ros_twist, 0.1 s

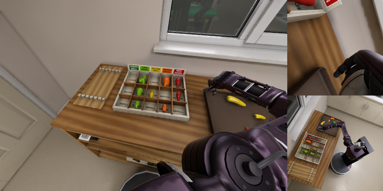R 261 -652 96, -23 -31 -92, 81 -58 0, 30, tips 13 10 105, 12 69 105, 6 36 62, -8 34 56, -18 33 50. Base. Head -34 49. Camera 113 -48 581, 54 -37 -75, -56 -83 0

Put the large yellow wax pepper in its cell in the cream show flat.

twist: {linear: {x: -0.183, y: -0.203, z: 0.001}, angular: {x: -0.05, y: 0.04, z: -0.95}}
gripper: {position: 0.030}
thumb: {thumb_x: 0.000, thumb_y: 0.000, thumb_z: 0.000}
index: {index_x: 0.000, index_y: 0.000, index_z: 0.000}
middle: {middle_x: 0.000, middle_y: 0.000, middle_z: 0.000}
ring: {ring_x: 0.000, ring_y: 0.000, ring_z: 0.000}
little: {little_x: 0.000, little_y: 0.000, little_z: 0.000}
cmd_vel: {linear: {x: 0.000, y: 0.000}, angular: {z: 0.00}}
head: {pan: 0.00, tilt: 0.00}
